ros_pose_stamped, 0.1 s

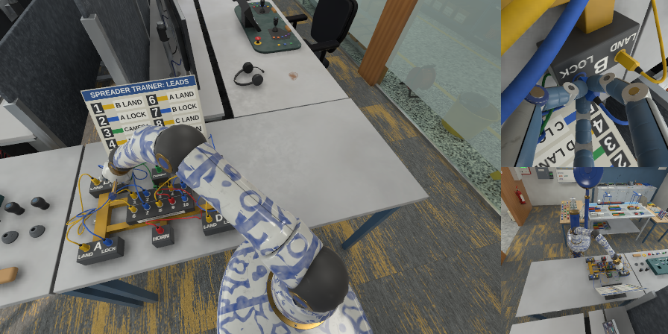R 577 520 873, 38 49 -78, 50 60 62, 4, tips 0 -5 143, 11 5 145, -12 5 145. Base. Camera 9 133 1586, 57 -13 -81, -23 -97 0
pose: {position: {x: 0.5767, y: 0.5199, z: 0.8729}, orientation: {x: 0.319, y: 0.888, z: 0.315, w: 0.102}}
gripper: {position: 0.0035}
thumb: {thumb_x: 0.0000, thumb_y: -0.0047, thumb_z: 0.1425}
index: {index_x: 0.0112, index_y: 0.0047, index_z: 0.1455}
middle: {middle_x: -0.0116, middle_y: 0.0048, middle_z: 0.1453}
base: {forward: 0.0000, left: 0.0000, turn_left: 0.000}

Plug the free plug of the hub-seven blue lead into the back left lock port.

pose: {position: {x: 0.5770, y: 0.5209, z: 0.8621}, orientation: {x: 0.320, y: 0.889, z: 0.311, w: 0.100}}
gripper: {position: 0.0050}
thumb: {thumb_x: 0.0000, thumb_y: 0.0053, thumb_z: 0.1368}
index: {index_x: -0.0111, index_y: -0.0068, index_z: 0.1302}
middle: {middle_x: 0.0113, middle_y: -0.0072, middle_z: 0.1298}
base: {forward: 0.0000, left: 0.0002, turn_left: 0.000}
